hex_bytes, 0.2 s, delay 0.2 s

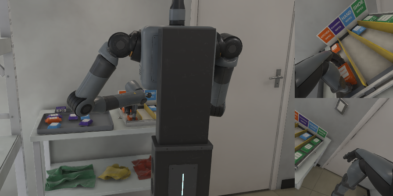R 391 259 1530, 0 100 0, -10 0 99, 96, tips 17 -13 122, 29 106 123, 6 107 125, -18 107 121. L -77 486 1491, 0 100 0, 25 0 -97, 58, tips 17 -9 124, 27 -83 125, 6 -83 124, -13 -41 65. Base. Camera 511, 0 24 97, 100 -2 0

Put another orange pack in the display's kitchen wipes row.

8008008008008008000008008008008008008008008008008008008007FA7F580C8008008004F380084E80080D7BC8008007BD800800800800800800800
